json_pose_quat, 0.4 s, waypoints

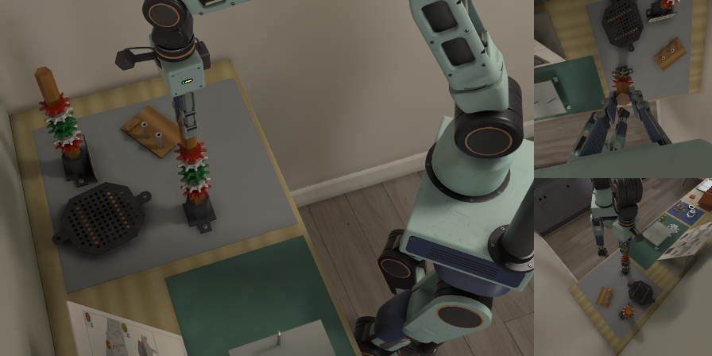R 521 128 1108, 0 0 -100, 70 -71 0, 27. Base. Camera 89 828 2111, 21 -52 -83, -93 -37 0
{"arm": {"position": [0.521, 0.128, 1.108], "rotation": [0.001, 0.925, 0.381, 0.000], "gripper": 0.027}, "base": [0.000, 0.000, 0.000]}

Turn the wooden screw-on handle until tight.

{"arm": {"position": [0.521, 0.128, 1.109], "rotation": [0.002, 0.925, 0.380, 0.000], "gripper": 0.039}}
